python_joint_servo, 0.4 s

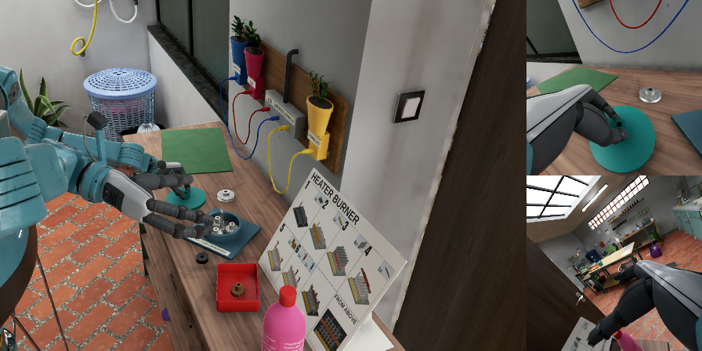R joints 124 20 -115 132 -141 112 30, 507 -108 449, 92 30 -25, 31 -95 -3, 96, tips 15 -12 123, 21 106 124, 4 106 125. L joints -13 42 4 97 4 -45 100, 422 515 29, 47 -18 -86, -36 -93 -1, 10, tips 15 -28 125, 15 -62 126, 7 -43 74. Torso joints 327. Base. Camera 559 -697 877, 7 84 -54, 100 -6 5
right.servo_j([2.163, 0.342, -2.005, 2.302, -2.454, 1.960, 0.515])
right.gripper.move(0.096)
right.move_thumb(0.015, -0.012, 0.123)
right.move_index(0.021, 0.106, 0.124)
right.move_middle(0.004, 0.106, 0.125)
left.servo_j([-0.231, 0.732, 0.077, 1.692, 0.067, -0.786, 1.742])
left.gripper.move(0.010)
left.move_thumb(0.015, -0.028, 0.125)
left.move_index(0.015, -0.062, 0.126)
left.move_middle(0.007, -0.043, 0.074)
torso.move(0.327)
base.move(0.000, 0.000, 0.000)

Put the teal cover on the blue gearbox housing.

left.servo_j([-0.240, 0.741, 0.085, 1.712, 0.077, -0.800, 1.740])
left.gripper.move(0.000)
left.move_thumb(0.018, -0.052, 0.117)
left.move_index(0.020, -0.038, 0.117)
left.move_middle(0.007, -0.043, 0.069)
